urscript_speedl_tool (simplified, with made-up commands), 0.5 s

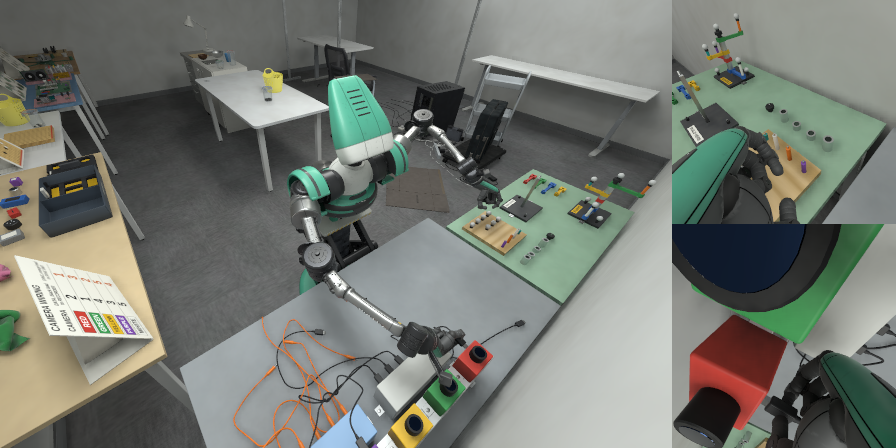R 377 773 375, 91 6 41, -6 100 -2, 1, tips 19 33 107, 19 53 108, 7 45 62, -10 43 56, -22 42 51. L 681 758 936, 10 88 -47, -98 0 -21, 14, tips 17 -27 107, 17 -68 108, 6 -43 74, -10 -40 66, -21 -39 59. Base. Camera 1748, 2 68 74, 100 -2 0

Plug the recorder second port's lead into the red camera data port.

right: speedl(in_tool([0.009, 0.001, 0.002, 0.00, 0.00, 0.00]), a=5)
right: rq_move(255)
right: set_thumb([0.000, 0.000, 0.000])
right: set_index([0.000, 0.000, 0.000])
right: set_middle([0.000, 0.000, 0.000])
right: set_ring([0.000, 0.000, 0.000])
right: set_little([0.000, 0.000, 0.000])
left: speedl(in_tool([0.000, 0.000, 0.000, 0.00, 0.00, 0.00]), a=5)
left: rq_move(219)
left: set_thumb([0.000, 0.000, 0.000])
left: set_index([0.000, 0.000, 0.000])
left: set_middle([0.000, 0.000, 0.000])
left: set_ring([0.000, 0.000, 0.000])
left: set_little([0.000, 0.000, 0.000])
set_base([0.000, 0.000, 0.000])
